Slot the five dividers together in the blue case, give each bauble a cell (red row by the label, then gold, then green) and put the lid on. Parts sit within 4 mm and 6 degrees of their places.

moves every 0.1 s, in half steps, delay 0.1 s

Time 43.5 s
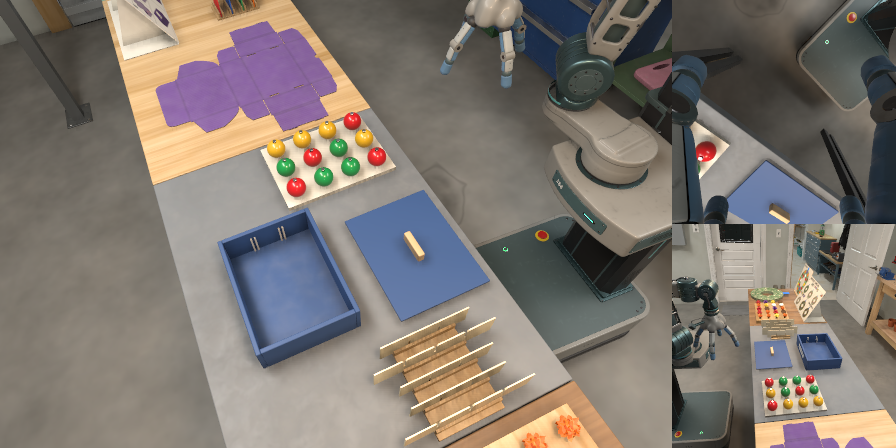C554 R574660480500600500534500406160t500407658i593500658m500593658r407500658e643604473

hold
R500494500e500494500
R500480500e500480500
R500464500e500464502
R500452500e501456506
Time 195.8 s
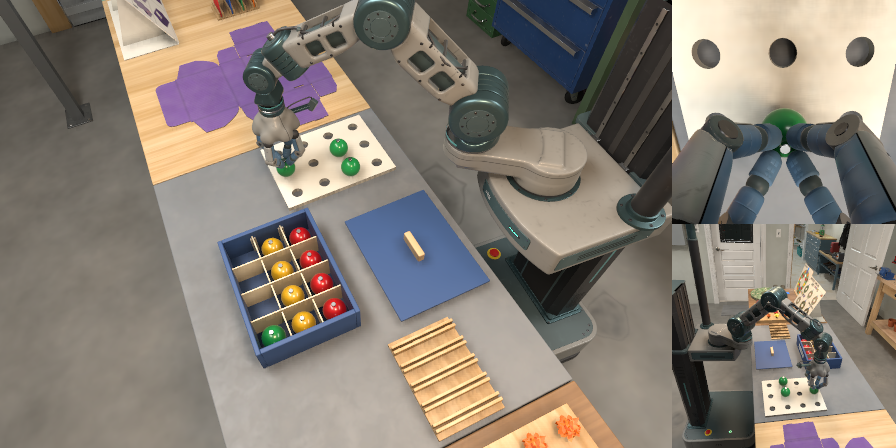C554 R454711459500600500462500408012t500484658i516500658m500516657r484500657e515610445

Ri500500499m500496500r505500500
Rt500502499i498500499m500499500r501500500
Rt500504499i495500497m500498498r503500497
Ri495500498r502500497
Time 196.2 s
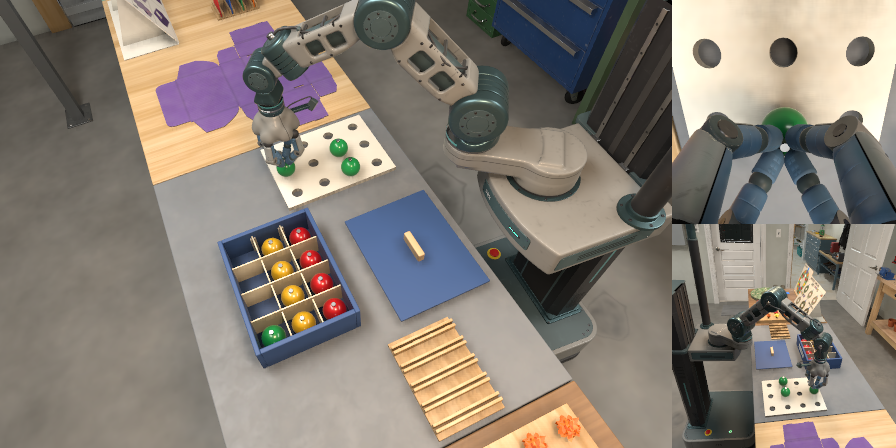C554 R454711459500600500462500408009t500486657i515500658m500514657r487500658e515610445

Rr502500498
hold
Ri497500499
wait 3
R500500498
R500498498
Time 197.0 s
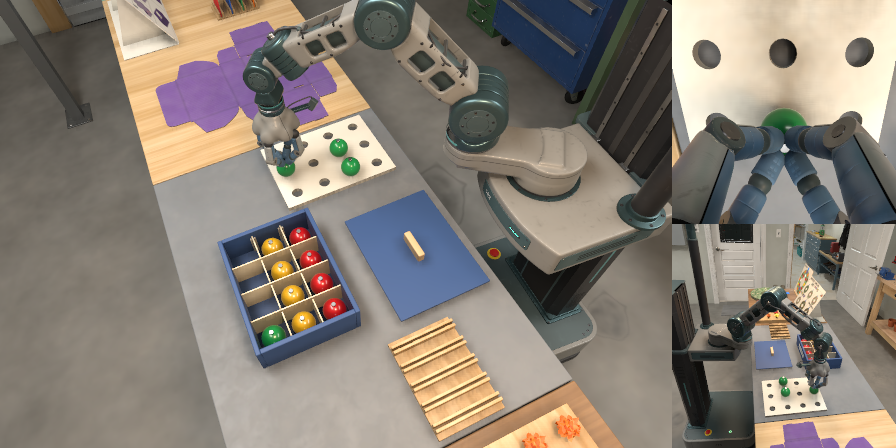C554 R454711459500600500462500408007t500487657i514500657m500514656r487500656e515610445

R500492500
R500468500
R498440498
R498416480
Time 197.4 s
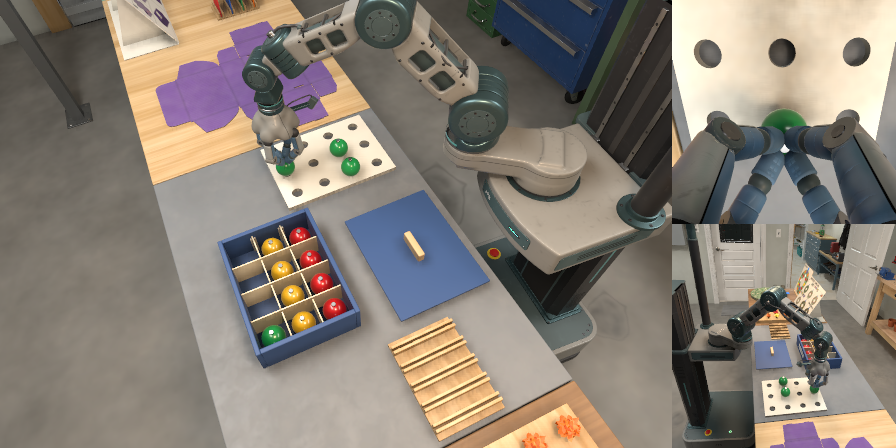C554 R454708459500600500462500408007t500487657i514500657m500514656r487500656e516608445

R497410457
R495432425
R494464401
R492488386
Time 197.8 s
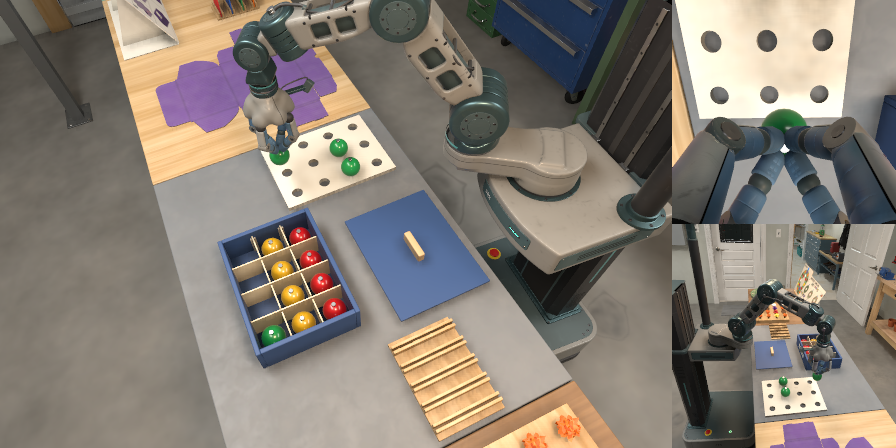C554 R454691450500600500461500408007t500487657i514500657m500513656r487500656e521603439

R492498384
R492500384
R492500384
R494500384
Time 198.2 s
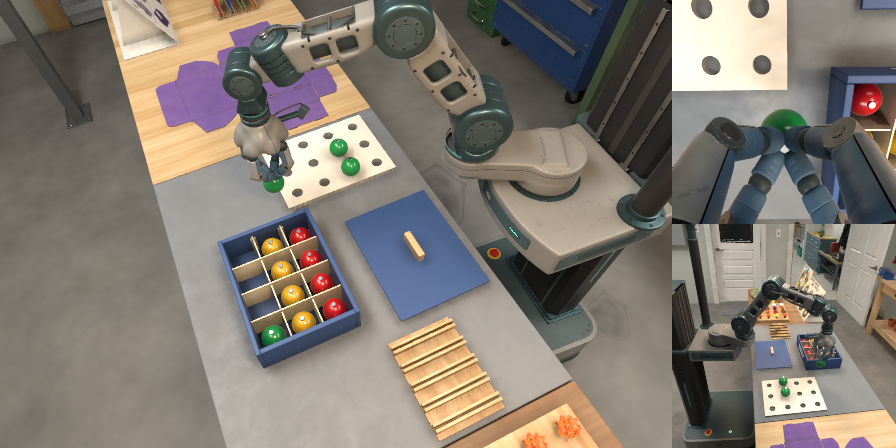C554 R452690426500600500462500408007t500487657i514500657m500513656r487500656e521603427

R494500384
R492500384
R492500384
R494500384
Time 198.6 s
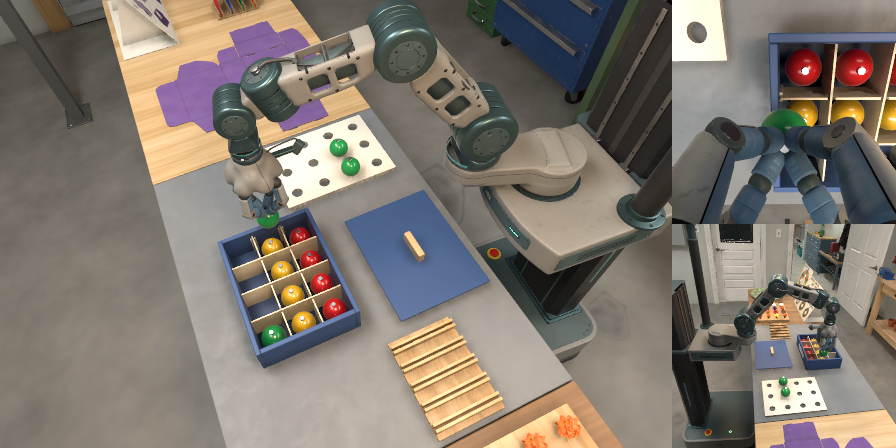C554 R450689401500600500461500408007t500487657i514500657m500513656r487500656e518605414

R494500386
R492500386
R491504390
R494518403
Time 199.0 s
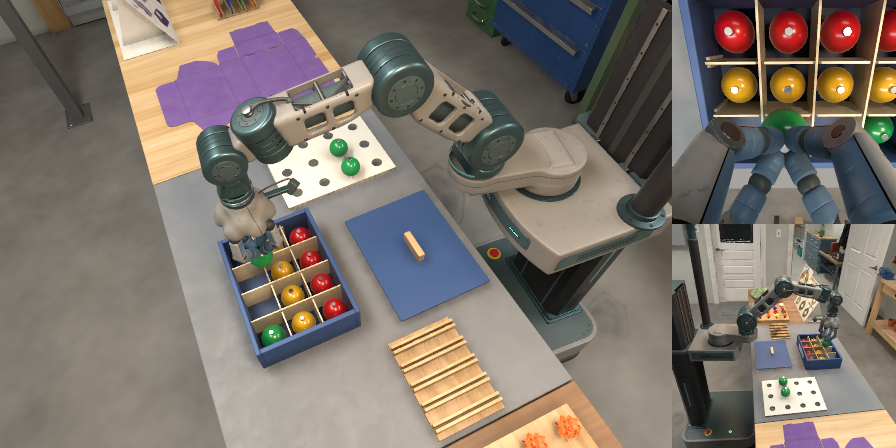C554 R448689377500600500462500408007t500487657i514500657m500513656r487500656e515610400

R495536421
R496560453
R498576482
R500572498
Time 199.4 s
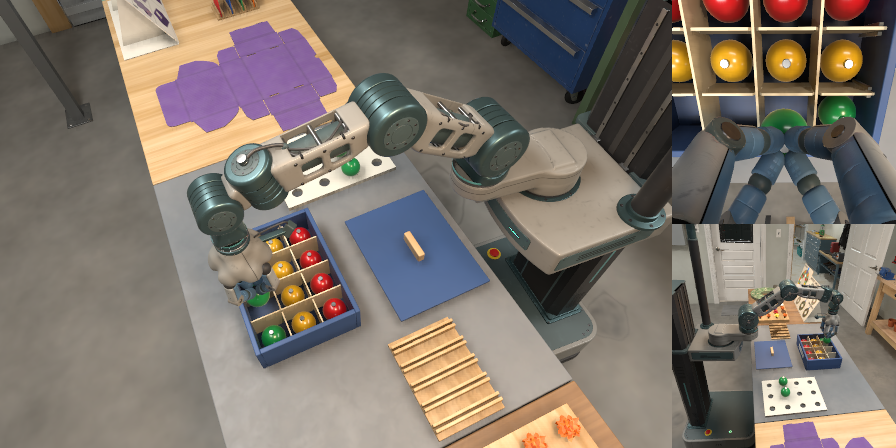C554 R447697360501600501462501408007t500487657i514500657m500514656r487500656e511619389

R500556502
R500536502
R500522502
R500510500
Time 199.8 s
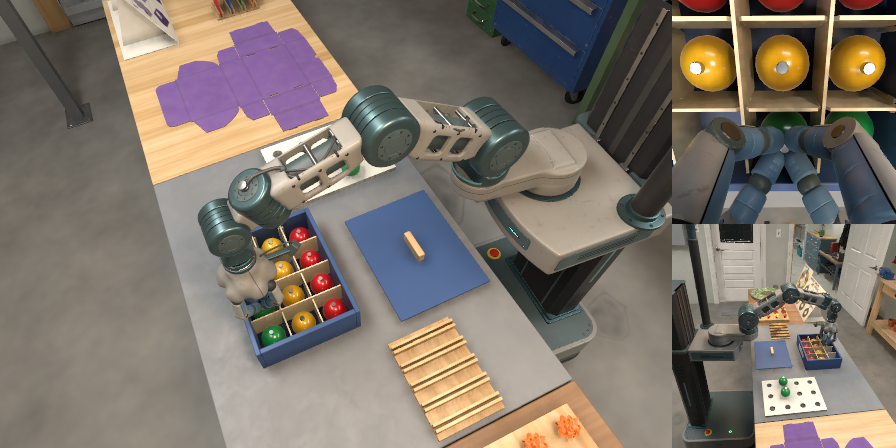C554 R447709360501600500462500408007t500487657i514500657m500514656r487500656e509622389

hold
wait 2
R500500500t500501500i499500500m500499500r501500500
R500498500t500499500i499500500m500499500r500500501
Rt500498500i502500500m500502500r498500500
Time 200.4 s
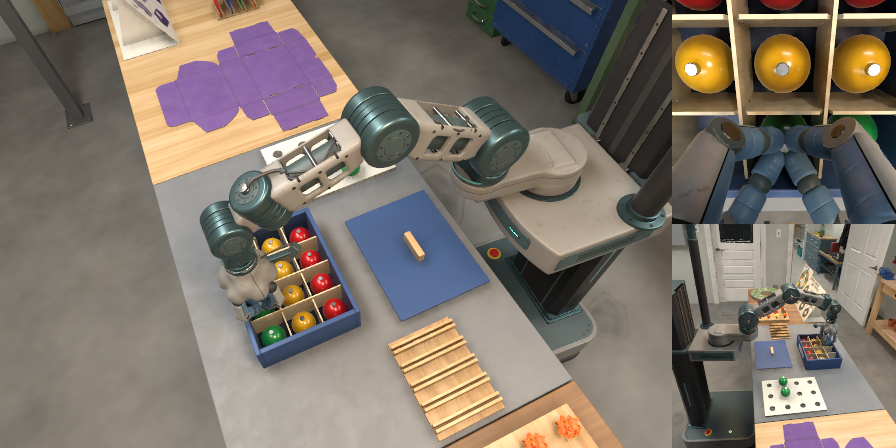C554 R447710360500600500462500408007t500487657i514500657m500514656r487500656e509623389

Rt500497500i503500500m500503500r497500500
Rt500498500
Rt500498500i502500500m500501500
R500496502t500497501i503500500m500503501r497500501
R500474502r497500501
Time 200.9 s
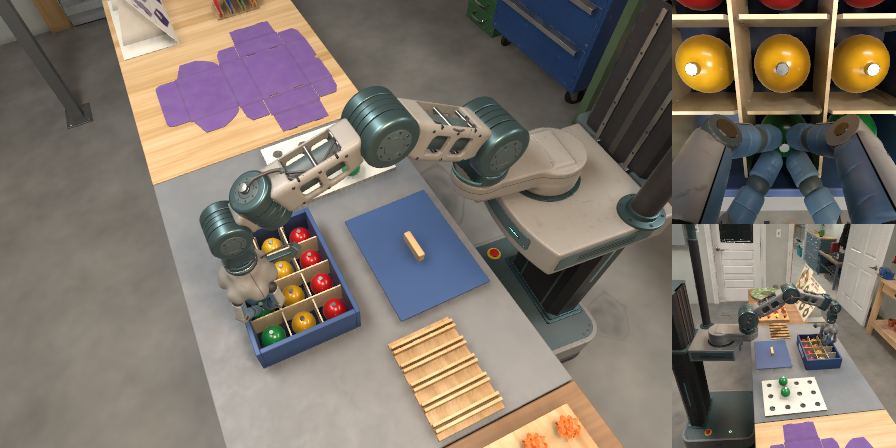C554 R447710360500600500462500408013t500484657i517500658m500516656r484500657e509623389

R503450506t500497501m500503501r497500501
R515440528t500498500r498500500
R527448558
R538470583r499500500
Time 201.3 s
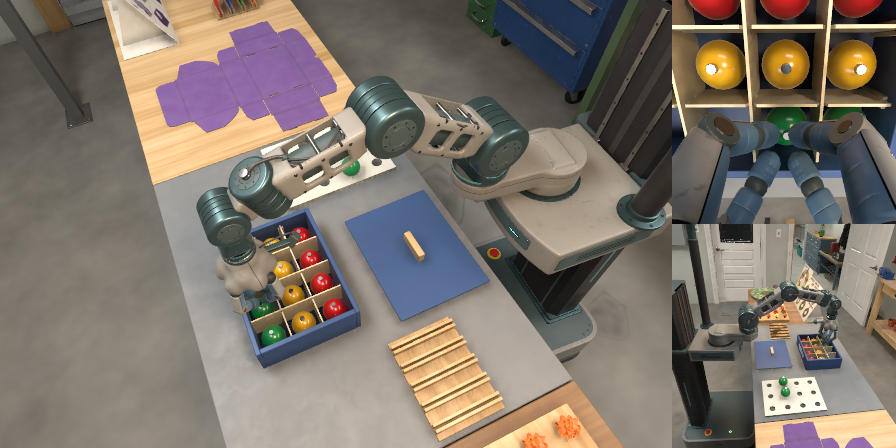C554 R448702362500600500462500408019t500481658i519500658m500519657r481500658e512617391

R545490594
R547498596e536452569
R547498598
R546500600
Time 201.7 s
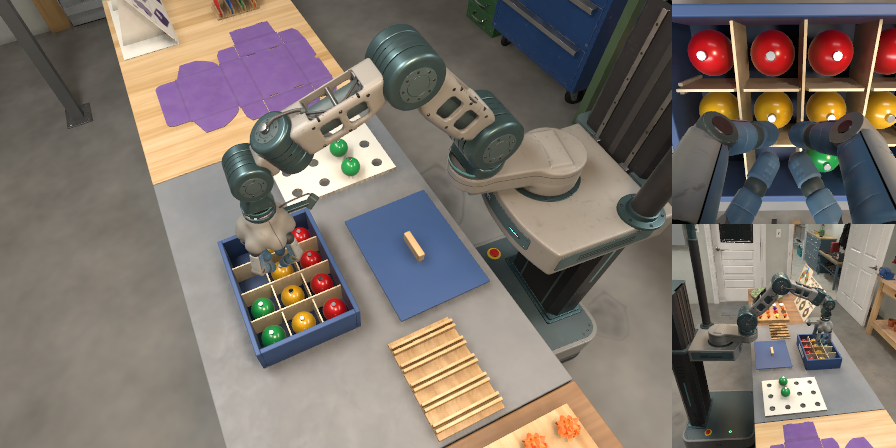C554 R457698381499600500462500408020t500480658i519500658m500519657r481500657e520605404

R547500598
R547500596
R547498598
R547500596
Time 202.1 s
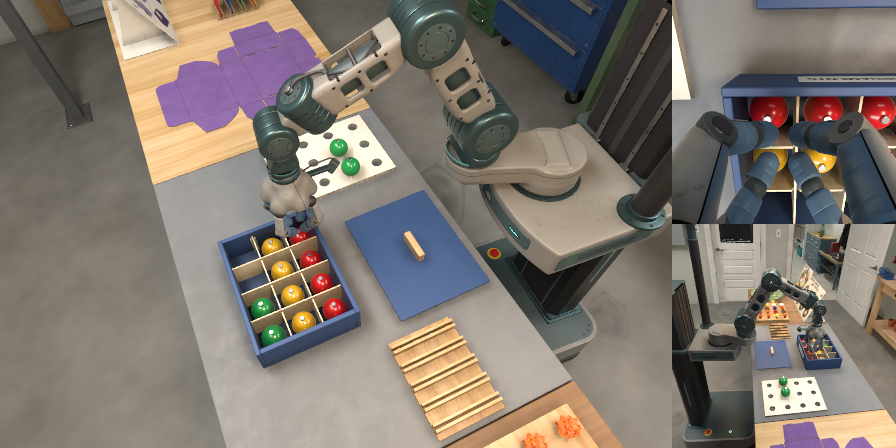C554 R467698402499600500462499408020t500480658i519500658m500519657r481500657e529598417

R547500596
R547500598
R547500598
R547502596
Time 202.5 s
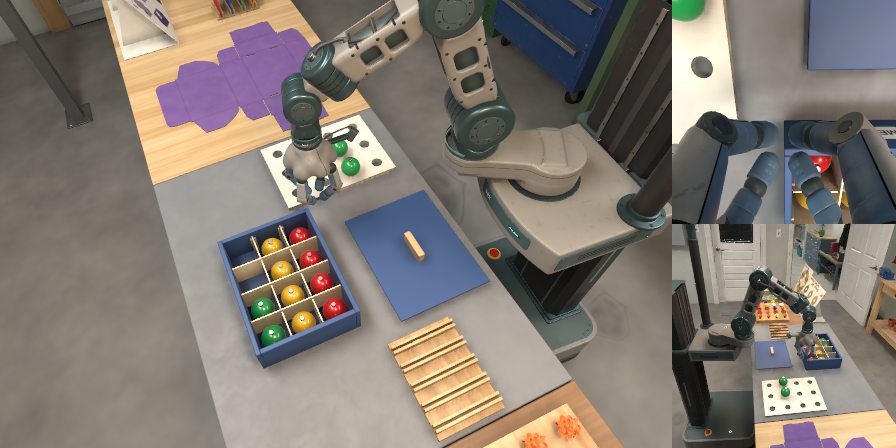C554 R478698422500600500462500408020t500480658i519500658m500519657r481500657e538593429

R545506596
R545510596
R543512594
R537512577
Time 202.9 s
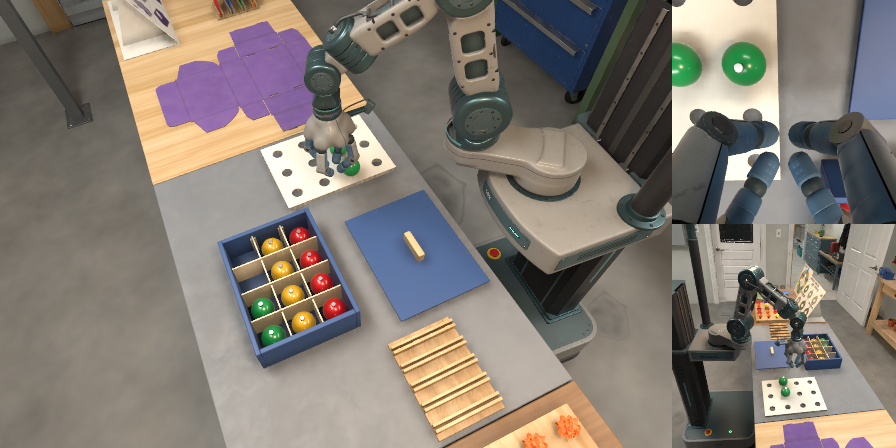C554 R487699443500600500462500408020t500480658i519500658m500519657r481500657e546591439

R526510553
R513506528
R505502509
hold
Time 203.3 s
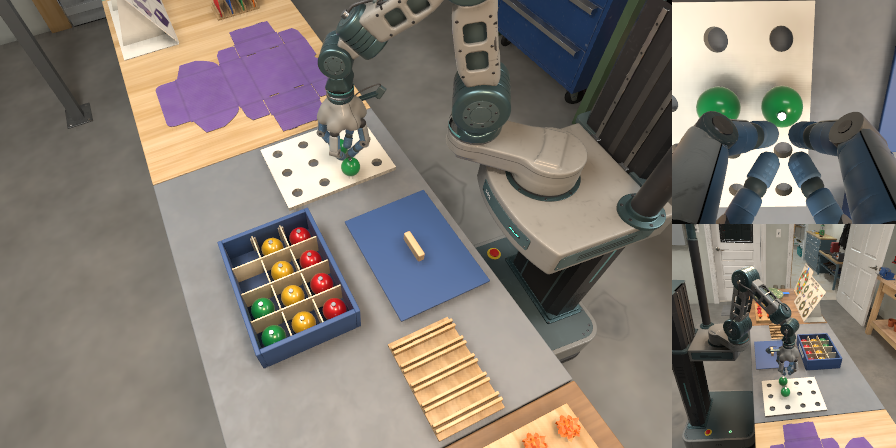C554 R493701455500600500462500408020t500480658i519500658m500519657r481500657e549591444

hold
R509520505
R519540508
R517546508
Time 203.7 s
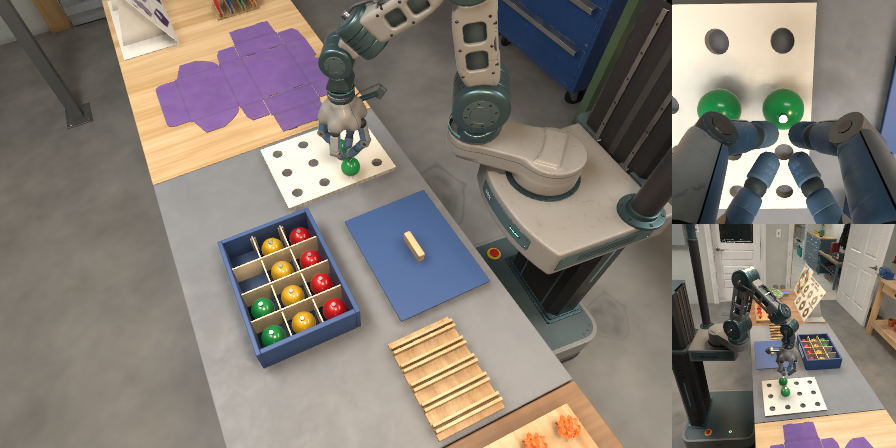C554 R494703456500600500462500408020t500480658i519500658m500519657r481500657e548591445

R508538503
R502522500
hold
hold
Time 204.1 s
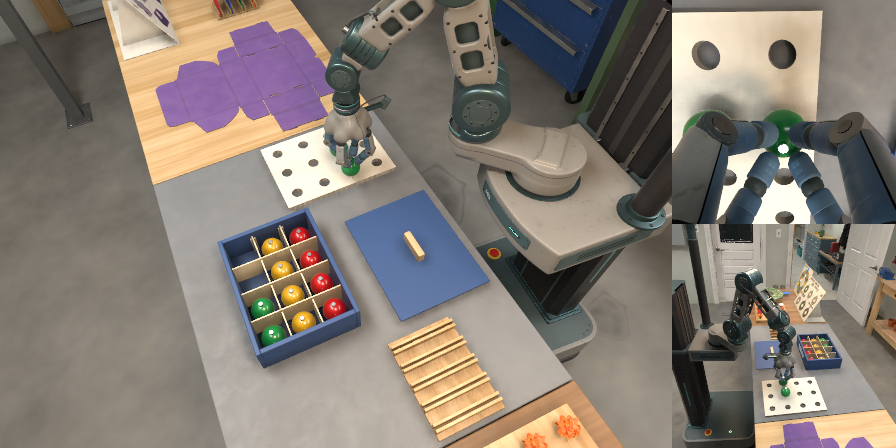C554 R496711457500600500462500408020t500480658i519500658m500519657r481500657e544593446

hold
Rt500505500i495500500m500495500r505500500
hold
Rt500506500i495500500m500495500r505500500
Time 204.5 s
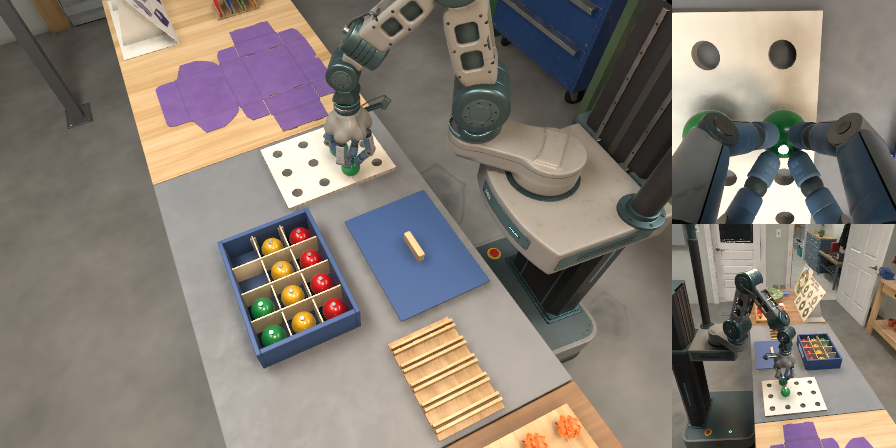C554 R497711457500600500462500408015t500483658i517500658m500517658r483500658e544593446

Rt500506500i495500500m500495500r505500500
Rt500501500i495500500m500499500r500500499
Rt500503498i497500498m500497498r503500498
Rt500503498i497500498m500496498r504500498
Rm500496498
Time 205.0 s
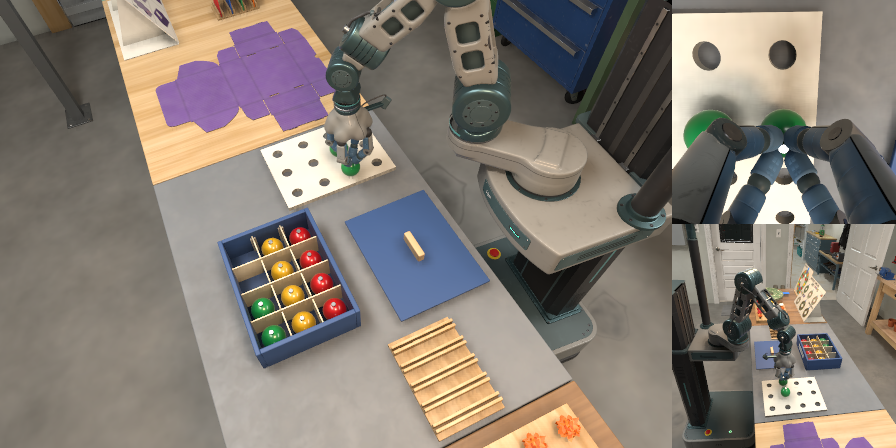C554 R497711457500600500462500408008t500486658i513500658m500514658r486500657e544592446

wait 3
R500500500
R500498500
R500492498
R500468498
R496442498
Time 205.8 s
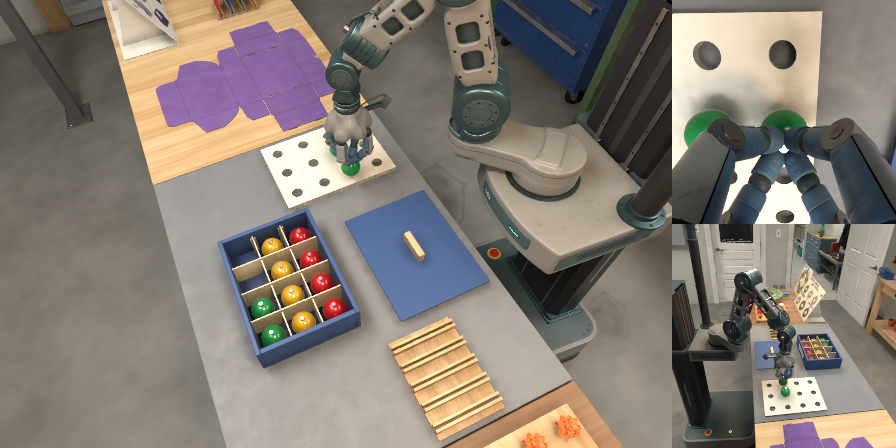C554 R497710457500600500462500408007t500487657i513500657m500513657r486500657e545592446

R490418485
R478412467
R459432441
R443462419
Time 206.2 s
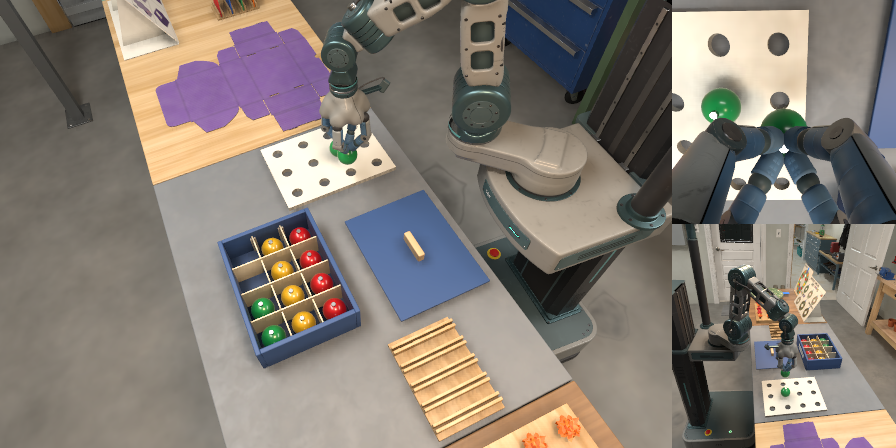C554 R494694453500600500462500408007t500487657i513500657m500513657r486500657e554590442

R437488406
R435498402
R435500404
R435500404
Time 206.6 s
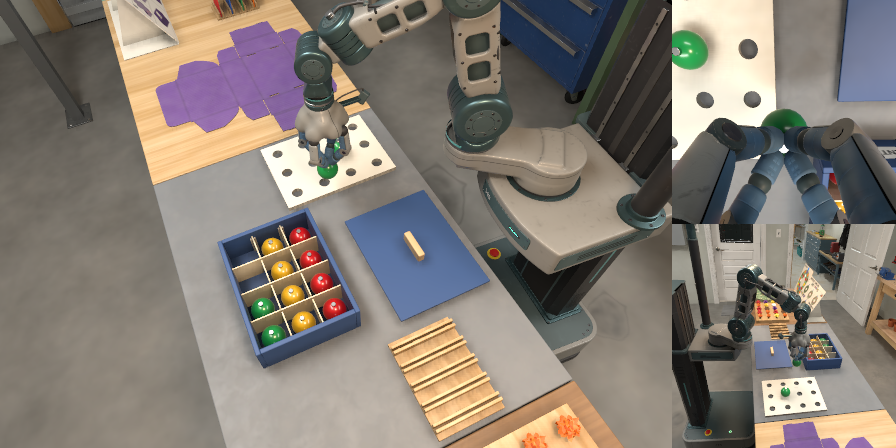C554 R482689435500600500462500408007t500487657i513500657m500513657r486500657e545591434

R437500406
R437500406
R437500406
R437500404
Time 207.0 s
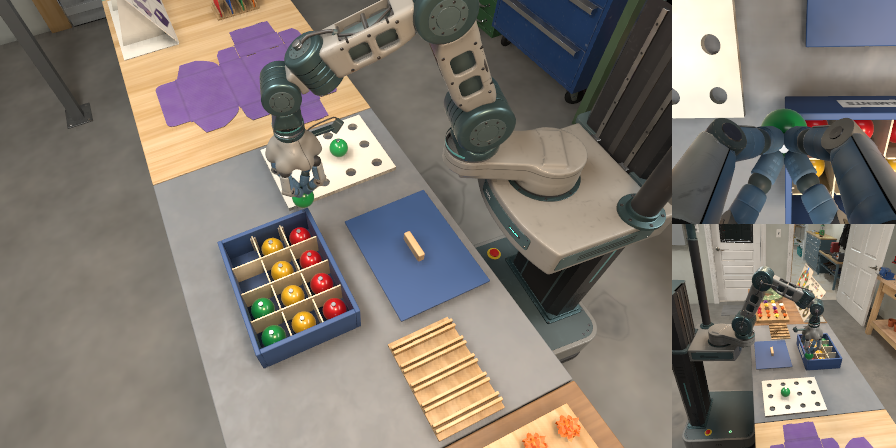C554 R468689415501600500462501408007t500487657i513500657m500513657r486500657e533595424

R437500404
R435500405
R437502408
R438504410
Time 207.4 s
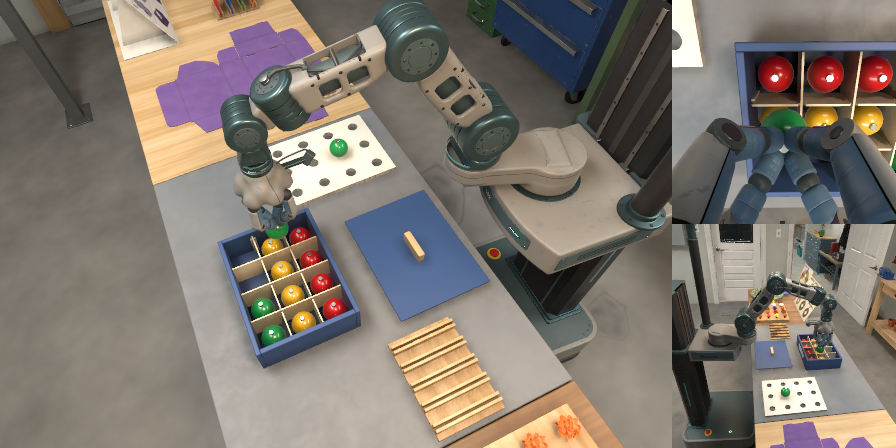C554 R454689394501600500462501408007t500487657i513500657m500513657r486500657e520604412

R445518419
R456536434
R473560460
R488576484
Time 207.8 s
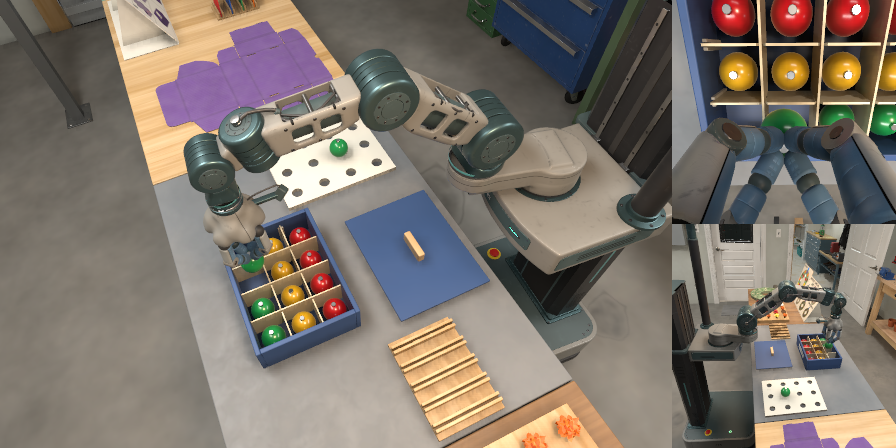C554 R443693377501600500462501408007t500487657i513500657m500513657r486500657e509617400

R496572500
R498556502
R500536502
R502522502
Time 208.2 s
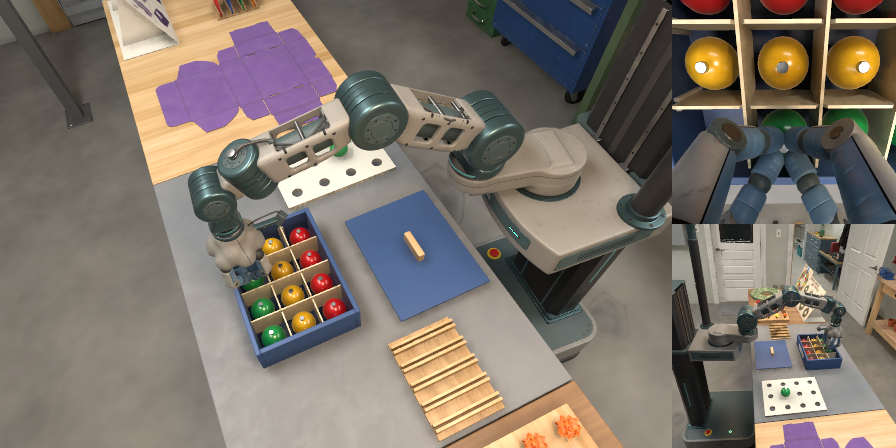C554 R441708375501600500462500408007t500487657i513500657m500513657r486500657e506623398

R500510502
hold
hold
R500500500t500501499i499500499m500499499r501500499
Rt500499500i500500501m500501500r500500499
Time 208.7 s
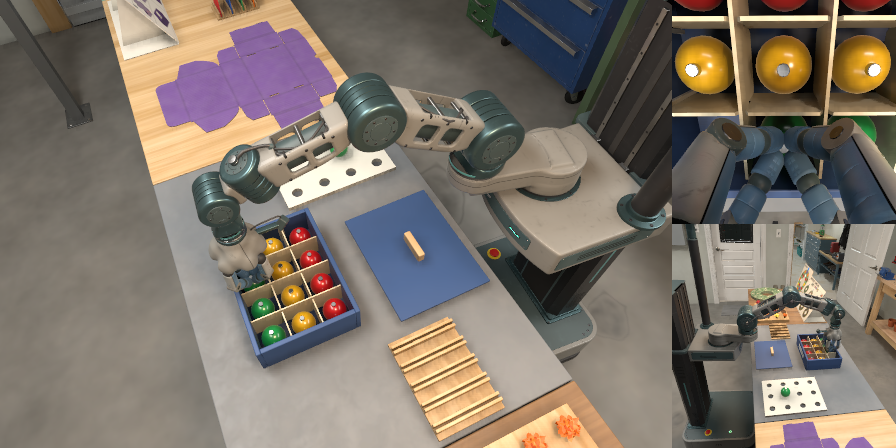C554 R441710375500600500462500408007t500487657i513500657m500513657r486500657e506623398

Rt500498500i502500500m500502500r498500500
Rt500496500i504500500m500504500r496500500
hold
Rt500497500i503500500m500502500r498500500
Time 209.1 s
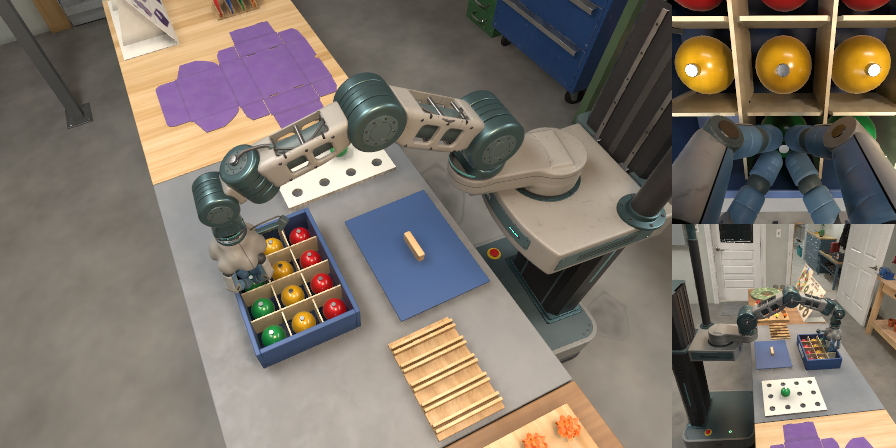C554 R441710375500600500462500408013t500484657i515500657m500516657r484500657e506623398

R500494500t500497500i504500500m500503500r497500500
R500472500i503500500
R503448504
R515442530
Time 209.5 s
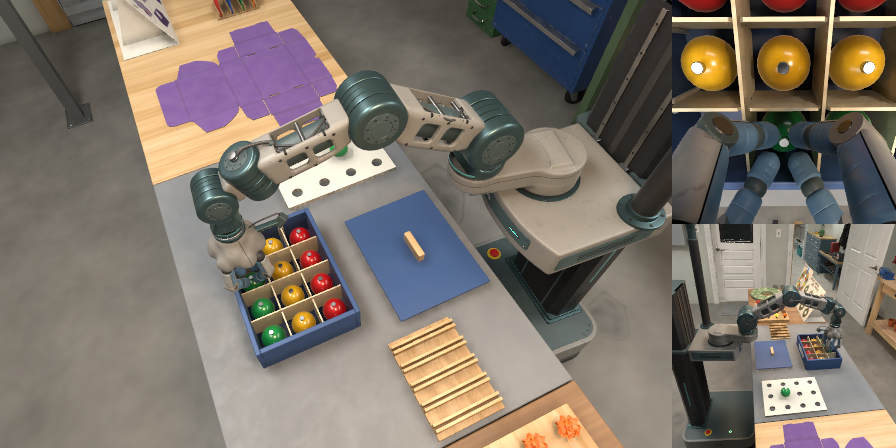C554 R441707375500600500462500408019t500481657i519500657m500519657r481500657e506622398

R527450562
R538470587
R543488594
R547498598
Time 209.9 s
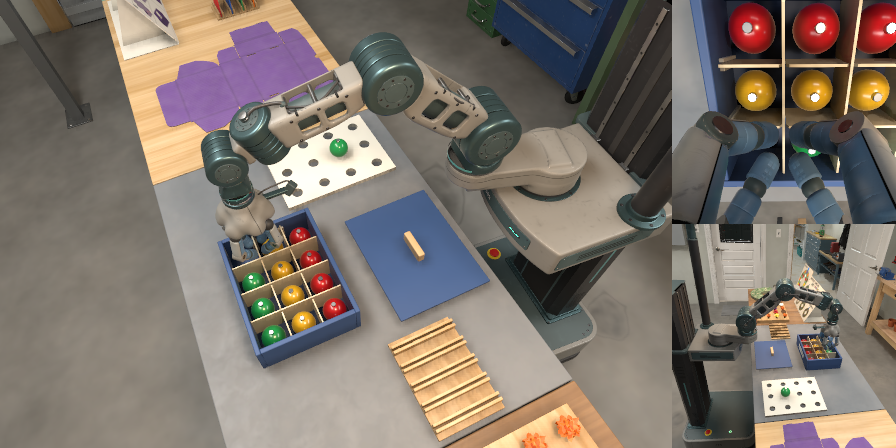C554 R447698389500600500462500408020t500481657i519500657m500520657r480500657e512612406

R546500600
R546500600
R545500598
R545500598
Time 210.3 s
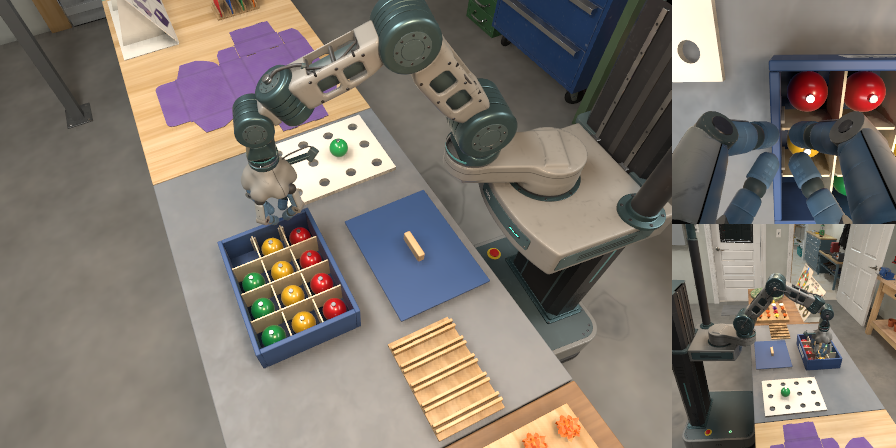C554 R457698410500600500462499408020t500481657i519500657m500520657r480500657e521603419

R546500600
R546498600
R544498600
R544500600
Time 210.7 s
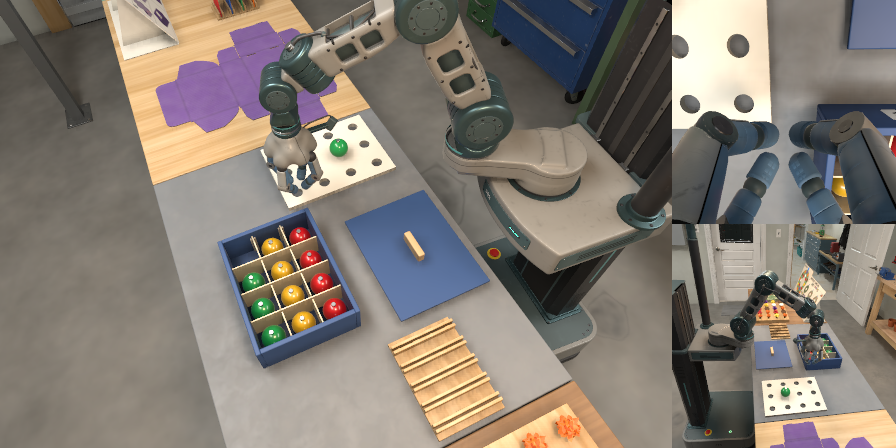C554 R467698431500600500462500408020t500481657i519500657m500520657r480500657e529597430

R546502600
R547504598
R545506598
R545508598
